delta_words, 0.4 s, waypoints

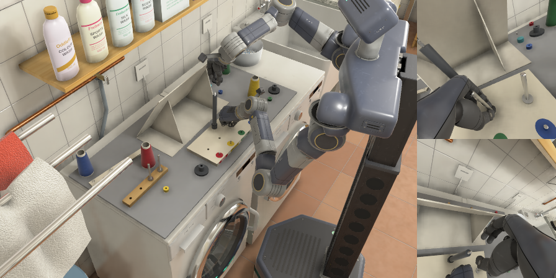R 28 951 1304, 1 100 0, -38 1 92, 32, tips 15 24 125, 24 70 126, 6 71 126, -10 40 66, -21 39 60. L 93 1177 1302, 4 97 22, 87 8 -50, 0, tips 16 -38 124, 16 -56 126, 7 -45 63, -10 -43 56, -22 -42 51. Base. Camera 1229, 0 70 72, 100 0 0

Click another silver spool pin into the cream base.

R away 1 tipaway 0 open 1t500499500i500500500m500500500r500500500l500500500 L down 11 tipaway 0t501489496i502511496m500500500r500501500l501500500 B500500500
